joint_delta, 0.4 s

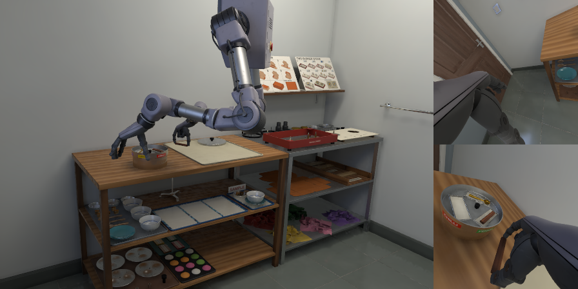R joints -15 6 99 -12 -49 30, 394 -342 122, 2 0 -100, 93 -36 2, 49, tips 15 3 125, 24 90 125, 5 44 71, -11 40 63, -27 38 57. L joints -26 25 126 12 -62 16, 353 346 232, 0 0 -100, -100 0 0, 96, tips 15 12 123, 26 -105 124, 5 -106 125, -16 -106 122, -40 -102 103. Torso joints 695. Base. Camera -214 1490 593, 21 -95 -24, -97 -22 3

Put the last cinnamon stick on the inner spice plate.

R577469481618475252485t500504500i499497500m500500500r500500500l500500500 L501501500501500500500
